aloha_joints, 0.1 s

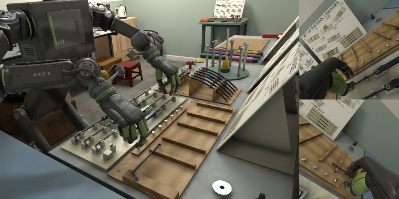R joints 67 47 -74 94 42 -61 53, 597 -227 56, 8 0 -100, 100 1 8, 14, tips 15 32 124, 24 61 125, 6 62 125, -10 40 66, -22 39 60. L joints 57 29 -65 108 25 -90 67, 524 87 66, 8 1 -100, -100 -5 -8, 14, tips 15 -32 124, 24 -62 126, 6 -61 125, -10 -40 66, -21 -39 59. Torso joints 366. Base. Camera 934 -618 420, -52 74 -43, 83 56 -6
[0.992, 0.509, -1.143, 1.891, 0.430, -1.564, 1.177, 0.15, 0.015, -0.032, 0.124, 0.024, -0.062, 0.126, 0.006, -0.061, 0.125, -0.010, -0.040, 0.066, -0.021, -0.039, 0.059, 1.165, 0.818, -1.296, 1.642, 0.735, -1.064, 0.926, 0.15, 0.015, 0.032, 0.124, 0.024, 0.061, 0.125, 0.006, 0.062, 0.125, -0.010, 0.040, 0.066, -0.022, 0.039, 0.060, 0.366, 0.000, 0.000, 0.000]

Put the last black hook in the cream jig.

[0.992, 0.509, -1.143, 1.893, 0.431, -1.565, 1.178, 0.15, 0.015, -0.032, 0.124, 0.024, -0.062, 0.126, 0.006, -0.062, 0.125, -0.010, -0.040, 0.066, -0.021, -0.039, 0.059, 1.175, 0.750, -1.290, 1.483, 0.757, -1.004, 0.850, 0.15, 0.015, 0.032, 0.124, 0.024, 0.062, 0.125, 0.006, 0.062, 0.125, -0.010, 0.040, 0.065, -0.021, 0.039, 0.060, 0.366, 0.000, 0.000, 0.000]
